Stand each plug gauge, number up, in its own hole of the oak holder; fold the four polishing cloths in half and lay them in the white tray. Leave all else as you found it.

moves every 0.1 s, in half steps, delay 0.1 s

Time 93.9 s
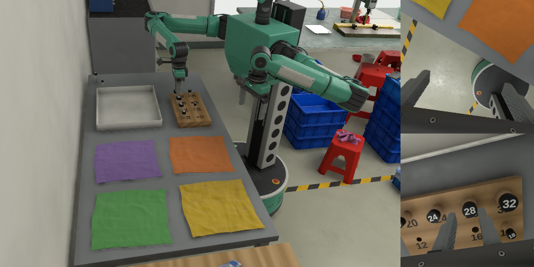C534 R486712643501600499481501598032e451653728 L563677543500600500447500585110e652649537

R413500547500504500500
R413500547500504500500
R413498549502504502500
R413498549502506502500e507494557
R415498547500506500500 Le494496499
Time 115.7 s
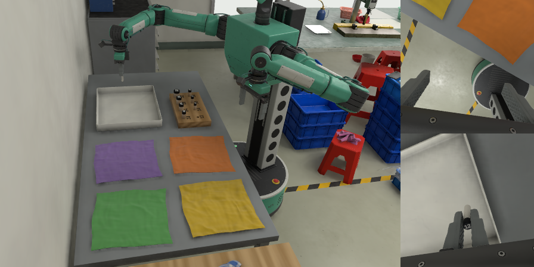C534 R417706666500600501494499600011e452651753 L563677543500600500447500585110e652650537

R582498458500496500497
R582500458500496498504e496492469
R582498458500496498500
R582498458498496500500
R582500458498496500500
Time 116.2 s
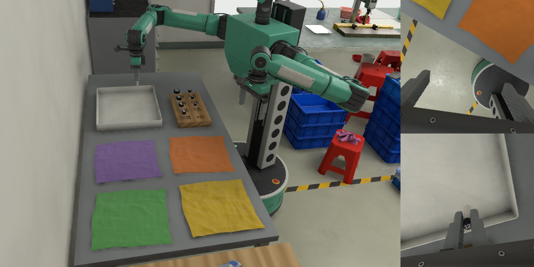C534 R438706655500600501491499600011e451650748 L563677543500600500447500585110e652649537

R582498458500496500500
R582498458500496500500
R582498458500496500500
R582498458
R582498458500496500500
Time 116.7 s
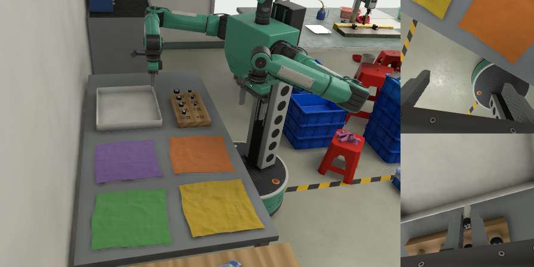C534 R460706643500600501487499599011e451650737 L563677543500600500447500585110e652650537

R582500458498496500500e504496442
R582500460498496498500e505494442
R582498460500496498500
R580498460500496500500
R580498458500496500500
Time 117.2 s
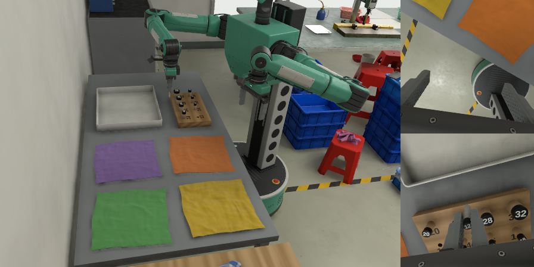C534 R481706631500600501484499599011e452648722 L563677543500600500447500585110e652650537

R580498458498496500500
R582498458498496500500
R582498460498496500500
R582500460500496500500
R573512463500496500500
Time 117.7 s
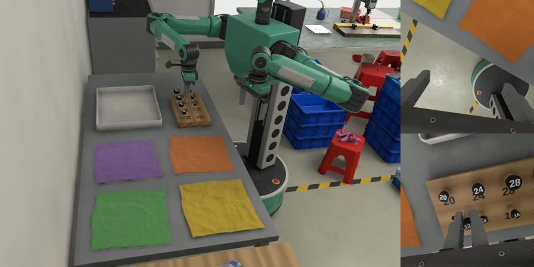C534 R502706620500600500480500598011e456648703 L563677543500600500447500585110e652649537

R565528468
R545544478
R528550487
R513542496e506518487
R504526501
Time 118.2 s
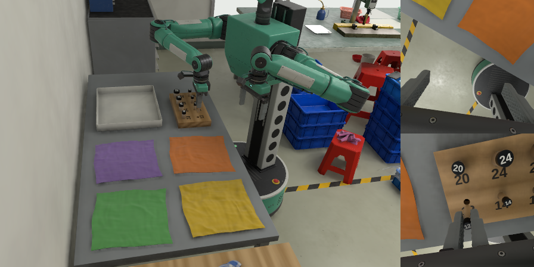C534 R515716613500600501479499598011e462652690 L563677543500600500447500585110e652649537

R502510502
R502502502
hold
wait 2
R499498504
hold
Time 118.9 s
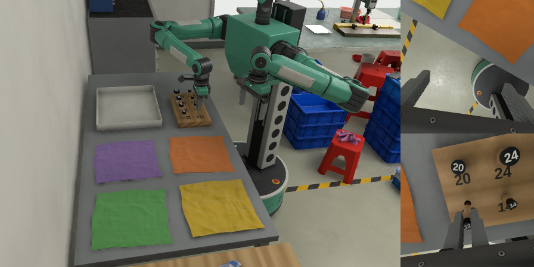C534 R515718613500600501479500598011e462653689 L563677543500600500447500585110e652649537

R499498504
R499498504
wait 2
R502500502
R500502502
R500502502
R500502502
